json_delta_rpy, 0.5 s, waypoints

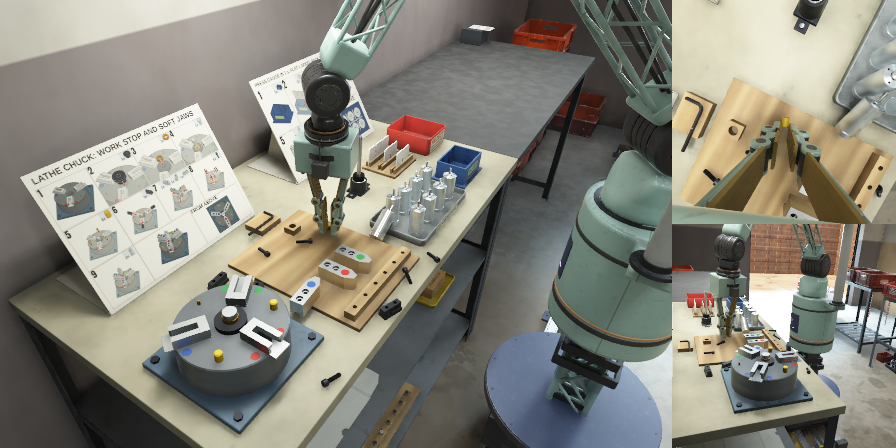R 618 381 42, 3 -8 -100, -95 -32 0, 13. Base. Camera 94 1133 701, 45 -67 -58, -83 -56 1

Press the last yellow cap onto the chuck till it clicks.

{"arm": {"position": {"x": 6.2, "y": 85.3, "z": 104.7}, "rotation": {"roll": 25.3, "pitch": 8.6, "yaw": 2.3}, "grip": 0.00}, "base": {"forward": -0.1, "left": -0.1, "turn_left": 0.0}}
